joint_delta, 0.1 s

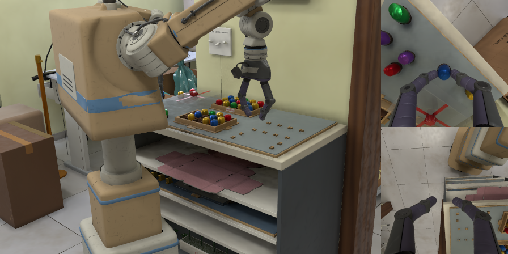R joints 131 38 -118 127 -70 24 71, 316 -259 183, 0 0 -100, -26 96 0, 30, tips 0 -24 146, 0 23 146. L joints 113 66 -127 84 -74 10 -7, 360 530 68, 0 0 -100, 42 91 0, 22, tips 0 19 146, 0 -20 147. Torso joints 552. Base. Camera -338 -1240 550, 40 86 -32, 90 -44 -4

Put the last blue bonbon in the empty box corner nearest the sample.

R500500500500500500499501t500501500i500500500 L523481527549460503561485t500495499i500507498 B500500500
